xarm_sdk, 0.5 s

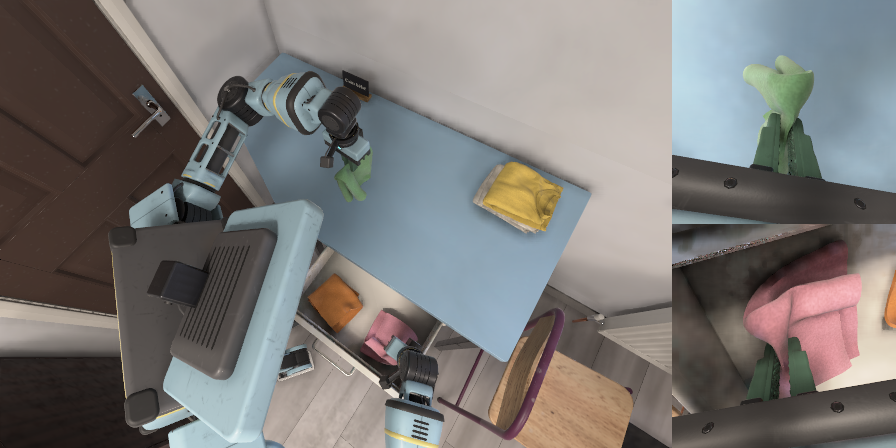R 466 -217 725, -3 27 -96, -52 82 25, 11. L 524 245 1020, 5 -1 -100, -44 90 -3, 10. Base. Camera 385 -210 1746, 5 39 -92, 93 -36 -10
right.set_servo_cartesian([466.2, -216.9, 724.6, 165.4, 6.7, -149.6])
right.set_gripper_position(82)
left.set_servo_cartesian([523.7, 244.6, 1020.0, -178.1, 2.5, -153.6])
left.set_gripper_position(75)
base.move(0.0, 0.0, 0.0)

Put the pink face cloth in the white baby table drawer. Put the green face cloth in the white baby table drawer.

right.set_servo_cartesian([468.6, -220.5, 720.6, 165.3, 6.5, -149.6])
right.set_gripper_position(159)
left.set_servo_cartesian([523.7, 244.7, 1020.1, -178.2, 2.5, -153.5])
left.set_gripper_position(62)
base.move(0.1, 0.0, 0.0)
